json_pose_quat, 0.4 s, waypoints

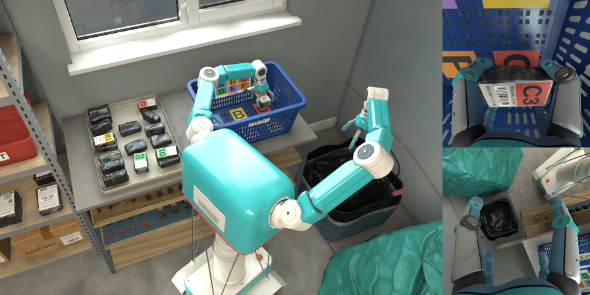R 510 -195 339, 0 0 -100, -12 99 0, 126, tips 0 -73 123, 72 0 123, 0 72 123, -72 0 123. L 599 432 79, 18 -6 -98, -43 89 -13, 99, tips 0 57 124, 56 0 124, 0 -56 123, -56 0 124. Base. Camera -585 -640 1447, 43 51 -75, 77 -64 0
{"right": {"position": [0.510, -0.195, 0.339], "rotation": [0.002, -0.063, 0.998, 0.001], "gripper": 0.126, "thumb": [0.000, -0.073, 0.123], "index": [0.072, 0.000, 0.123], "middle": [0.000, 0.072, 0.123], "ring": [-0.072, 0.000, 0.123]}, "left": {"position": [0.599, 0.432, 0.079], "rotation": [0.079, -0.224, 0.970, -0.049], "gripper": 0.099, "thumb": [0.000, 0.057, 0.124], "index": [0.056, 0.000, 0.124], "middle": [0.000, -0.056, 0.123], "ring": [-0.056, 0.000, 0.124]}, "base": [0.000, 0.000, 0.000]}

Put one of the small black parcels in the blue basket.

{"left": {"position": [0.599, 0.433, 0.072], "gripper": 0.084, "thumb": [0.000, 0.045, 0.124], "index": [0.034, 0.005, 0.123], "middle": [0.002, -0.038, 0.123], "ring": [-0.038, 0.005, 0.124]}}
